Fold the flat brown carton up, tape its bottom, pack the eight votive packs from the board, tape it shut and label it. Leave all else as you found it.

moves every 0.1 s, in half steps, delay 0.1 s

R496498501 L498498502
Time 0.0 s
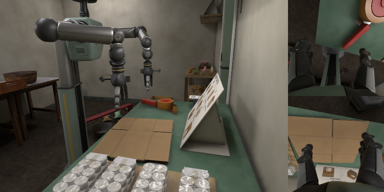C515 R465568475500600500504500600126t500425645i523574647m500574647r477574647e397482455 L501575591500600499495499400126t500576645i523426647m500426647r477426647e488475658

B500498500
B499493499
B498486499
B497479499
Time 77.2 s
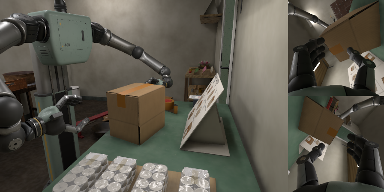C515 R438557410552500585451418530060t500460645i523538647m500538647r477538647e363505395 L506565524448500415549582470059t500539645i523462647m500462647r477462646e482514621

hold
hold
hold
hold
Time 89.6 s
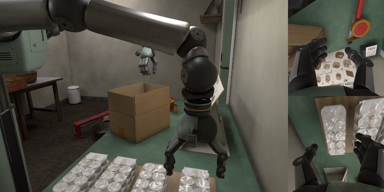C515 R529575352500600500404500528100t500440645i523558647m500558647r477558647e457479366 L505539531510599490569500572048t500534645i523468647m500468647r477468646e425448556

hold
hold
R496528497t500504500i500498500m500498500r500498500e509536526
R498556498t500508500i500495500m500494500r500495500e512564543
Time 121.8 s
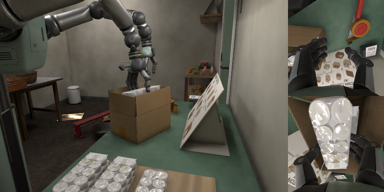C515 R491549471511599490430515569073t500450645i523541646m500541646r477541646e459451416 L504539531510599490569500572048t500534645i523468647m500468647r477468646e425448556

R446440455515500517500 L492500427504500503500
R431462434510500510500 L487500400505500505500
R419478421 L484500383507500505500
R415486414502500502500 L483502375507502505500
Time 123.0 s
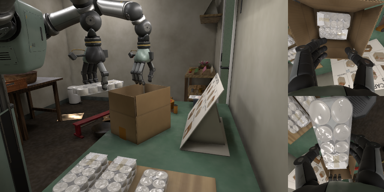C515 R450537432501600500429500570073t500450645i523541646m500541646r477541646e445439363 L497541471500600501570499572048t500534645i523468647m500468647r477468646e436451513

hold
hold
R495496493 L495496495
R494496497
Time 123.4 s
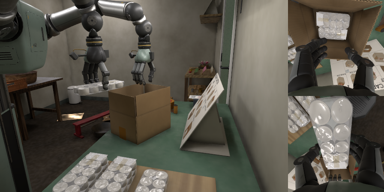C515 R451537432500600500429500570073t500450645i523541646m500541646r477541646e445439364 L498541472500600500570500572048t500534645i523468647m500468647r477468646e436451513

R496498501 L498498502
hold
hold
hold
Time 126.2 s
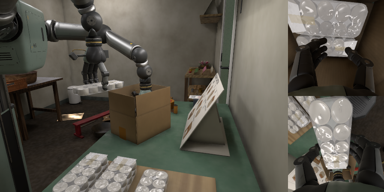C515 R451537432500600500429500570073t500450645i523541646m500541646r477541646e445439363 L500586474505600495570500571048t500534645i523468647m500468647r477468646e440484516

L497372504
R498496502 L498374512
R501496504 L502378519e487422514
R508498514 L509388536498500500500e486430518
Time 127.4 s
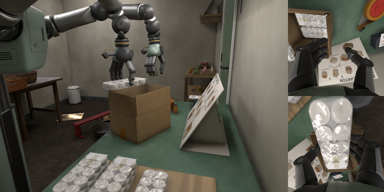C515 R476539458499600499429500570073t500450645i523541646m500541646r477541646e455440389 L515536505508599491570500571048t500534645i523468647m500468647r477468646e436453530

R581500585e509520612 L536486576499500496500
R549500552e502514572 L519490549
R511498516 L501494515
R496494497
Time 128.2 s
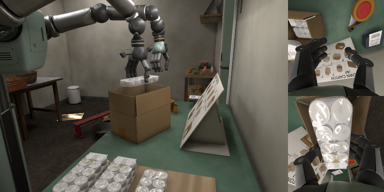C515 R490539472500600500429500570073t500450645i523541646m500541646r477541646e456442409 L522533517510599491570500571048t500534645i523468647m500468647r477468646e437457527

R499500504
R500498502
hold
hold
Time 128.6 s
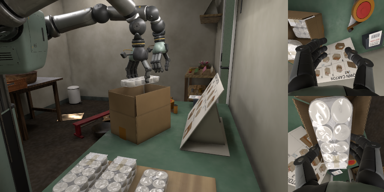C515 R490539473500600500429500570073t500450645i523541646m500541646r477541646e457443410 L522534517510599491570500571048t500534645i523468647m500468647r477468646e437457527

hold
R501542496488500488500
R505586493476500475500
R505606493472500474500
R508604491478500477500
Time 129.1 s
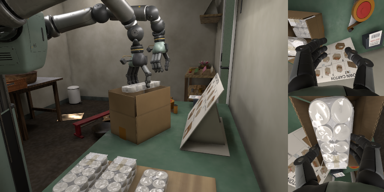C515 R491549472509599491429513570073t500450645i523541646m500541646r477541646e457447416 L522534517510599491570500571048t500534645i523468647m500468647r477468646e437457527

R506608489487500485500e506566554
R506604489494500491500
R506598489e510580520
R506588489e511584506
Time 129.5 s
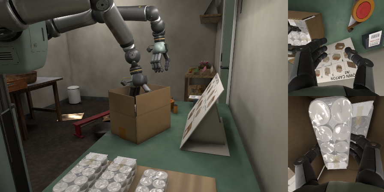C515 R494572470520596480432528567073t500450645i523541646m500541646r477541646e459460427 L522534518510599490570500571048t500534645i523468647m500468647r477468646e437457527

R504572491e508572500
R502558492e502568498
R501532494e502544498 Le502512488
hold
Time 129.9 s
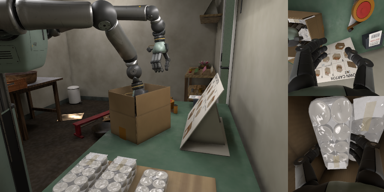C515 R496589468520596479432529567073t500450645i523541646m500541646r477541646e461476427 L522534517510599491570500571048t500534645i523468647m500468647r477468646e438456527

R498494498
hold
R496498499t500522499i500489499m500488499r500488499
R496500501t500508500i500496500m500496500r500496500
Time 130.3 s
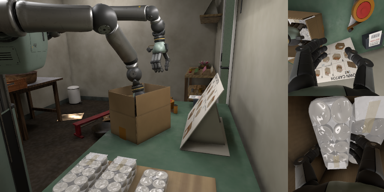C515 R496591468521596480432529567073t500450645i523541646m500541646r477541646e461477426 L522534517510599491570500571048t500534645i523468647m500468647r477468646e437457527

R495498503t500499500i500501500m500501500r500501500
hold
R496496501t500499500i500501500m500501500r500501500
hold
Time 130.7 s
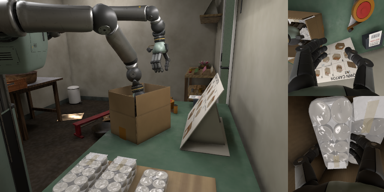C515 R495591468521596480432529567077t500448645i523543646m500543646r477543646e461478427 L522534517510599491570500571048t500534645i523468647m500468647r477468646e437457527

Rt500498500i500506500m500506500r500506500
Rt500495500i500509500m500509500r500509500
Rt500497500
Rt500499500
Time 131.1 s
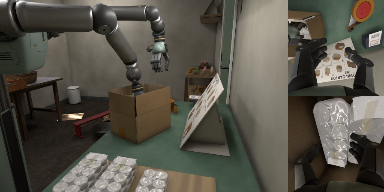C515 R495591468521596480432529567082t500447645i523547646m500547646r477547646e461478427 L522534517510599491570500571048t500534645i523468647m500468647r477468646e437457527

Rt500501500
R496496497
hold
hold
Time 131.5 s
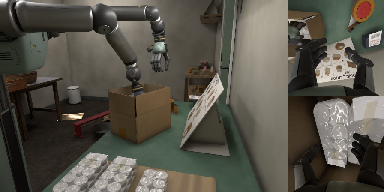C515 R495591468521596480432529567087t500447645i523551646m500551646r477551646e461478427 L522534517510599491570500571048t500534645i523468647m500468647r477468646e437457527

hold
R501500494498498500500t500505500i500496500m500495500r500496500
R506500489t500506500i500494500m500494500r500494500
R506500489m500494500
R506500491i500494500m500494500r500494500
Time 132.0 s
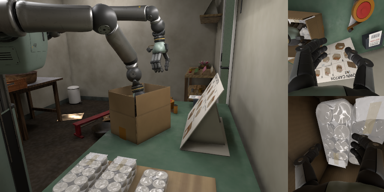C515 R496591467521596479431530566077t500452645i523548646m500547646r477547646e461478426 L522534518510599491570500571048t500534645i523468647m500468647r477468646e437457527

Ri500495500
Rt500500501i500500501m500500501
R501500496t500501500i500501500
Rt500498500i500499500m500499500
Rt500502500i500496500m500495500r500497500
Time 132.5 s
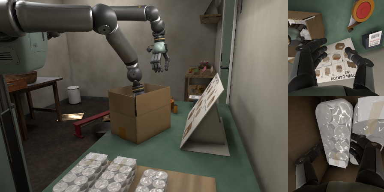C515 R497591467521595479431530566072t500455645i523545647m500545647r477544646e461478426 L522534518510599491570500571048t500534645i523468647m500468647r477468646e437457527

Rt500507500i500493500m500493500r500494500
Rt500512499i500492500m500492500r500492500
Rt500501500i500500499m500501500r500500501
Rt500496500i500503500m500502500r500503500
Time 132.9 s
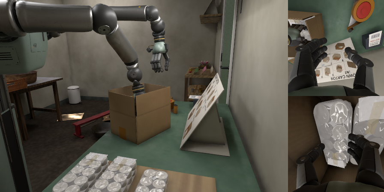C515 R497591466521595479431530566059t500462645i523539647m500539647r477538646e461478426 L522534517510599491570500571048t500534645i523468647m500468647r477468646e437457527

R496486501t500495500i500501500m500501500r500502500
R488440508502500500500t500493500i500503500m500503500r500503500
R483396515504500503500t500491500i500506500m500506500r500506500
R483378515503500505500t500490500i500509500m500510500r500509500
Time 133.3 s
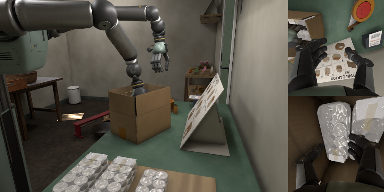C515 R496583468521596480431529567067t500456645i523542646m500542647r477542647e461474425 L522534517510599491570500571048t500534645i523468647m500468647r477468646e437457527

R484376511505500507500t500489500i500511500m500511500r500511500e493424482
R486376508507500507500t500489500i500512500m500512500r500512500e485408483
R486382497507498507500t500491500i500510500m500509500r500509500e482412478
R480402478505496507500i500506500r500506500e486434457
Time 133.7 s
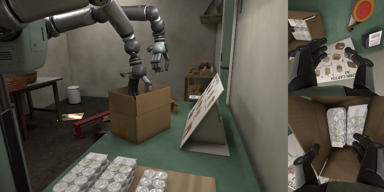C515 R493556470517597484430524567092t500445645i523554647m500555647r477554647e460455419 L522534517510599491570500571048t500534645i523468647m500468647r477468646e437457527

R472422456505494507500e490450435
R463448430505490507500t500498500e493462411
R457468406505488507500
R451484393503486507500
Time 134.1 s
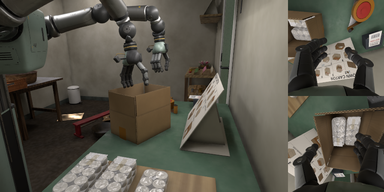C515 R486542458514598488425518563099t500441645i523558647m500558647r477558647e457442405 L522534518510599490570500571048t500534645i523468647m500468647r477468646e437457527

R448496388503484507500
R450508391502484509500
R451522393503484507500e472514393
R451538395501484506500
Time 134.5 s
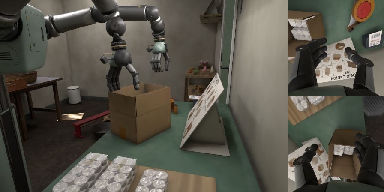C515 R475542434510599493417512554100t500440645i523558647m500558647r477558647e452441377 L522534517510599491570500571048t500534645i523468647m500468647r477468646e437457527

R454548401501486506500
R454556401501486506500
R452560399503486505500
R454560401503486505500
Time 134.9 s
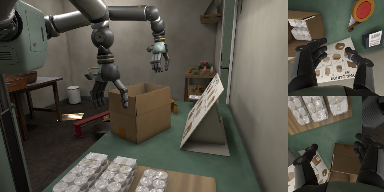C515 R465553412506600495411508544100t500440645i523558647m500558647r477558647e444449354 L522534517510599491570500571048t500534645i523468647m500468647r477468646e438457527

R454560401501486504500
R453560403501486504500e423582414
R452560401501486506500e408588415
R452560399501486506500e396586425
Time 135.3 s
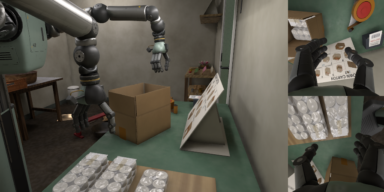C515 R456567390503600499406503535100t500440645i523558647m500558647r477558647e428465332 L522534517510599491570500571048t500534645i523468647m500468647r477468646e438457527

R458554410501488504500e401564444
R474532446
R493506484
R498498502498498500500
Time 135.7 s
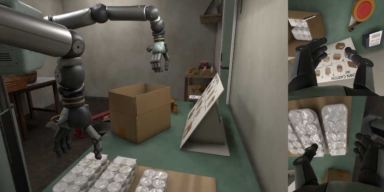C515 R449576375500600500404500528100t500440645i523558647m500558647r477558647e408479320 L522533517510599491570500571048t500534645i523468647m500468647r477468646e437458526

hold
hold
hold
hold
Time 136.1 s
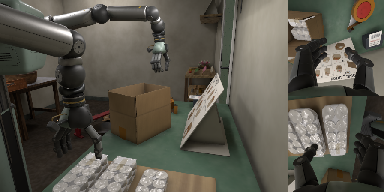C515 R449576375500600499404500527100t500440645i523558647m500558647r477558647e408479320 L522534517510599491570500571048t500534645i523468647m500468647r477468646e438458526

R497496504
R499496506
hold
hold
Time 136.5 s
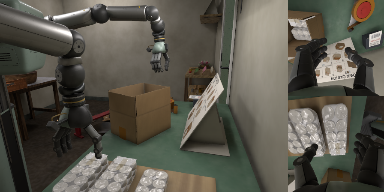C515 R449576375500600499404500527100t500440645i523558647m500558647r477558647e409479320 L522534517510599491570500571048t500534645i523468647m500468647r477468646e438458526

hold
R496504499t500501500
R496526499500502500500t500505500i500496500m500497500r500497500
R494552499502502500500t500508500i500493500m500494500r500494500
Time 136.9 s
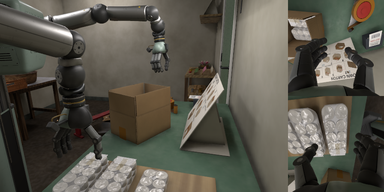C515 R449577375500600499404500528100t500440645i523558647m500558647r477558647e409479320 L522534517510599491570500571048t500534645i523468647m500468647r477468646e438458526

R494564497t500511500i500490500m500491500r500490500e515516507 Le503506493
R496560497t500509500i500489500m500489500r500489500e517518509
R496548499t500507500i500488500m500489500r500489500e517514509
R498530502t500505500i500495500m500489500r500490500
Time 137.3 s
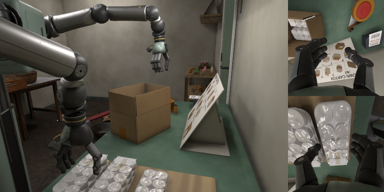C515 R448591375499600500404499528080t500450645i523547647m500548647r477548647e412481322 L522534517510599491570500571048t500534645i523468647m500468647r477468646e438458526

R497512504t500502500i500501500m500496500r500501500
Rt500504500i500496500r500497500
Rt500515499i500490499m500493499r500492499
Rt500525498i500485499m500488499r500486499
Ri500487499m500488499
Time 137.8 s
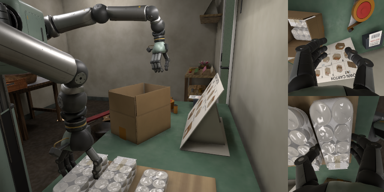C515 R448594375500600501404500528074t500452645i523543646m500544647r477544647e413482322 L522534517510599491570500571048t500534645i523468647m500468647r477468646e438458526

Rt500528496i500482498m500483498r500483498
hold
hold
Ri500483498
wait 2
R501462504
R504424513498500500500
R509406528498502500500
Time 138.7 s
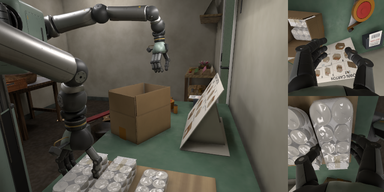C515 R448591375500600501404500528073t500452645i523543646m500543646r477543646e412482322 L522534517510599491570500571048t500534645i523468647m500468647r477468646e438458526

R516402546500506500500
R522404563500508502500
R530404577500510502500e576460541
R532404586500512500500e583436557
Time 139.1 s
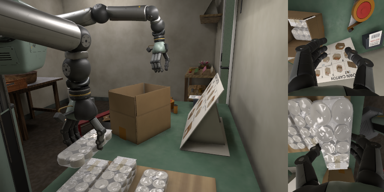C515 R452571384500600500405500532073t500452645i523543646m500543646r477543646e417477324 L522534517510599491570500571048t500534645i523468647m500468647r477468646e438458526

R534404590500512500500e579412564
R534406590500512500500e570396579
R536412590500512500500e557390584
R538428597500514500500e553406594
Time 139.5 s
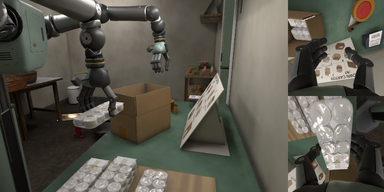C515 R460551402500600500409500541073t500452645i523543646m500543646r477543646e433460337 L522534517510599491570500571048t500534645i523468647m500468647r477468646e438458526

R539448603500514500500e554438598
R544468610502514500500e558464609
R547486615502516500500e558482611
R548494619500518500500e555492618
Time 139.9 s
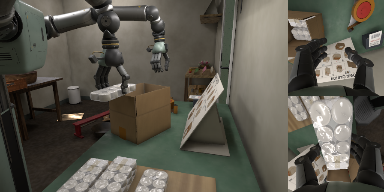C515 R469539424500600499414500550073t500452645i523543646m500543646r477543646e445444359 L522534517510599491570500571048t500534645i523468647m500468647r477468646e438458526

R548498623500516498500e547500625
R547498625502516498500e537506625
R548498623502518498500e528510628
R548498621500518498500
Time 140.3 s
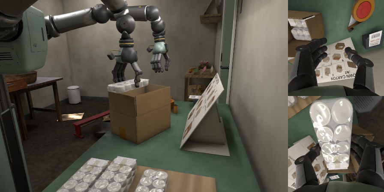C515 R481539451499600499421500561073t500452645i523543646m500543646r477543646e455443385 L522534517510599491570500571048t500534645i523468647m500468647r477468646e438457526

R544500612500516498500
R526500568
R508496522
hold
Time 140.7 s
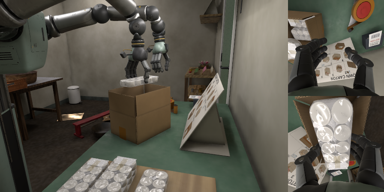C515 R490539474499600499428500570073t500452645i523543646m500543646r477543646e458446409 L522534518510599490570500571048t500534645i523468647m500468647r477468646e438457526

hold
hold
hold
R498500502
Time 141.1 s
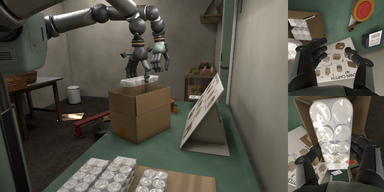C515 R490539473500600500428500569073t500452645i523543646m500543646r477543646e458446409 L522533517510599491570500571048t500534645i523468647m500468647r477468646e438457526

hold
hold
hold
R491538502512502512500
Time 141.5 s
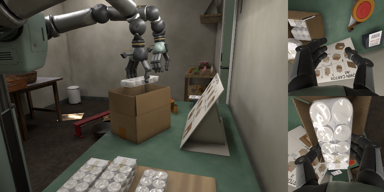C515 R490540473500600500428500569073t500452645i523543646m500543646r477543646e458446409 L522534517510599491570500571048t500534645i523468647m500468647r477468646e438457526

R486580510524502523500
R488598508524500525500
R488596508521500520500
R484598511515500515500e513572498
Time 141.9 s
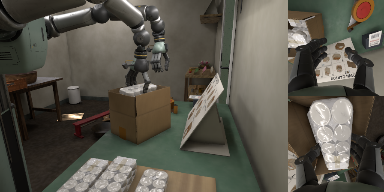C515 R488554475487598512430482569073t500452645i523543646m500543646r477543646e462459404 L522534517510599491570500571048t500534645i523468647m500468647r477468646e438457526

R484596511509500508500
R486586511504500503500
R488576508502500500500
R491564506
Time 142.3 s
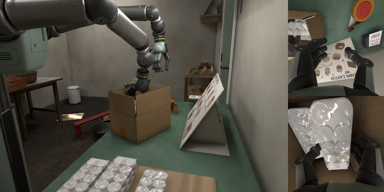C515 R485575478479596519431471567073t500452645i523543646m500543646r477543646e464473405 L522534517510599491570500571048t500534645i523468647m500468647r477468646e438457526

R491552502
R493528503
hold
hold
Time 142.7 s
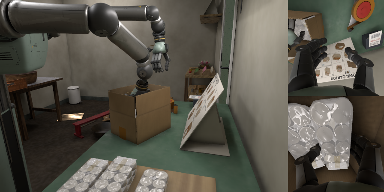C515 R485586479479596520431471567073t500452645i523542646m500543646r477543646e464480407 L522534517510599491570500571048t500534645i523468647m500468647r477468646e438457526

hold
R496502501t500521498i500487499m500488499r500488499
R496502499t500507500i500496500m500496500r500496500
Rt500499500i500501500m500501500r500501500
R498492498
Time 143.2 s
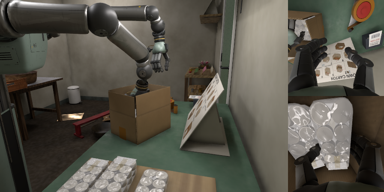C515 R485586479479596520431471567074t500451645i523543647m500543647r477543647e464480407 L522534517510599491570500571048t500534645i523468647m500468647r477468646e438457526

R501446496498500500500t500499500i500501500m500501500r500501500
R505390493498500498500i500501500m500501500r500501500e499428485
R508362489495500495500t500498500i500505500m500505500r500505500
R505366485493500493500t500494500i500509500m500508500r500508500
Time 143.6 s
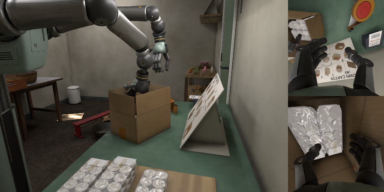C515 R486571477481596519431473567077t500450645i523544647m500544647r477545647e464472404 L522534517510599491570500571048t500534645i523468647m500468647r477468646e438457526

R503378476493498493500t500491500i500511500m500511500r500510500
R502394460493496495500t500490500i500511500m500511500r500510500
R494426434493492495500t500493500
R490448406493488493500t500497500e480454433
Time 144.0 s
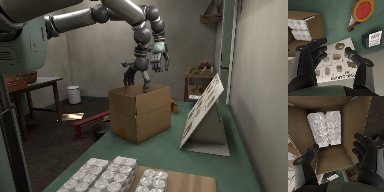C515 R487546470486598514428480567097t500441645i523556647m500556647r477556647e461456399 L522534518510599491570500571048t500534645i523468647m500468647r477468646e438457526

R485470387495484495500r500502500e477466418
R483484375497482495500e473480407
R482496370497484495500e470492405
R482506372495484495500e465498406
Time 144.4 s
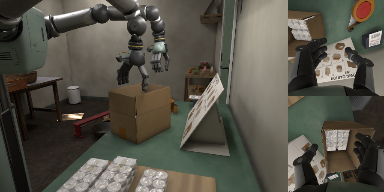C515 R484541445490599509420486558100t500440645i523558647m500558647r477558647e456448379 L522534517510599491570500571048t500534645i523468647m500468647r477468646e438457526

R481522376495482495500e464508412
R482538382495484495500e465520418
R482552382495484495500e464530422
R483560385495484495500e463534428
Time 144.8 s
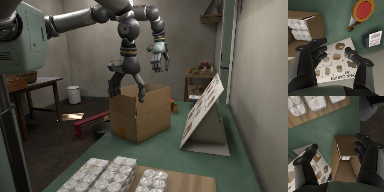C515 R481547417493600506413491548100t500440645i523558647m500558647r477558647e447449358 L522534517510599491570500571048t500534645i523468647m500468647r477468646e438457526

R483566387495486495500
R482566391497486495500e456556430
R481568388497486493500e448560431
R481568388495486493500e448562441
